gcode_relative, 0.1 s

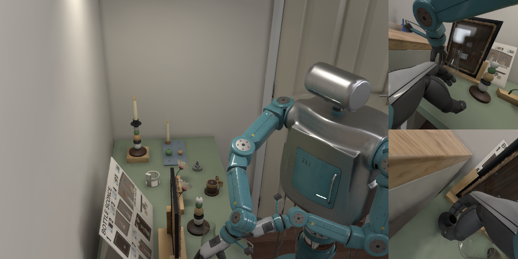R 635 -27 33, 0 0 -100, 87 -49 0, 44, tips 15 18 124, 24 76 125, 6 77 125. L 444 -91 66, 29 -82 -49, -96 -26 -12, 54, tips 15 -12 124, 21 -81 125, 4 -81 125. Base. Camera 1236 632 1068, -54 -69 -48, -79 61 2

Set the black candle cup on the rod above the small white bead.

T1 G91 G1 X0.0 Y0.0 Z0.0 A0.0 B0.0 C0.0 S31.8
T1 M100 (thumb) 0.0 5.0 0.0
T1 M100 (index) 0.0 -5.0 0.0
T1 M100 (middle) 0.0 -6.0 0.0
